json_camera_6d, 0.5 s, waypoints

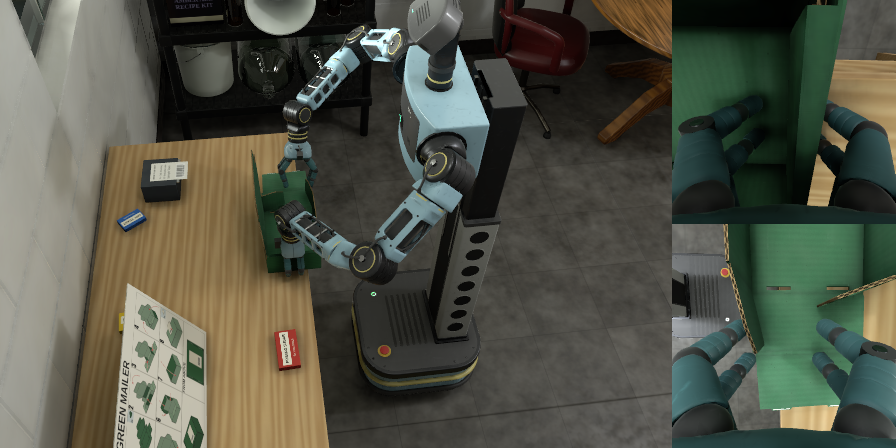R -120 -134 2130, -2 90 43, -99 4 -14, 60, tips 19 -39 131, 19 37 131, -19 37 131, -19 -37 131. L -123 116 1976, -1 62 78, 13 77 -62, 40, tips 19 29 131, 19 -27 130, -19 -27 130, -19 30 131. Base. Camera 2395, 1 -64 -77
{"right": {"position": [-0.120, -0.134, 2.130], "rotation": [0.140, 0.424, -0.895, -0.990, 0.038, -0.137], "gripper": 0.060, "thumb": [0.019, -0.039, 0.131], "index": [0.019, 0.037, 0.131], "middle": [-0.019, 0.037, 0.131], "ring": [-0.019, -0.037, 0.131]}, "left": {"position": [-0.123, 0.116, 1.976], "rotation": [0.991, -0.095, 0.093, 0.132, 0.775, -0.618], "gripper": 0.040, "thumb": [0.019, 0.029, 0.131], "index": [0.019, -0.027, 0.130], "middle": [-0.019, -0.027, 0.130], "ring": [-0.019, 0.030, 0.131]}, "base": [0.000, 0.000, 0.000]}

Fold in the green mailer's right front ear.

{"right": {"position": [-0.153, -0.093, 2.097], "rotation": [0.146, 0.422, -0.895, -0.987, 0.005, -0.159], "gripper": 0.072, "thumb": [0.019, -0.045, 0.131], "index": [0.019, 0.044, 0.131], "middle": [-0.019, 0.044, 0.131], "ring": [-0.019, -0.044, 0.131]}, "left": {"position": [-0.123, 0.121, 1.981], "rotation": [0.991, -0.098, 0.091, 0.134, 0.764, -0.631], "gripper": 0.049, "thumb": [0.019, 0.029, 0.131], "index": [0.019, -0.037, 0.132], "middle": [-0.019, -0.036, 0.132], "ring": [-0.019, 0.030, 0.130]}, "base": [0.000, 0.000, 0.000]}
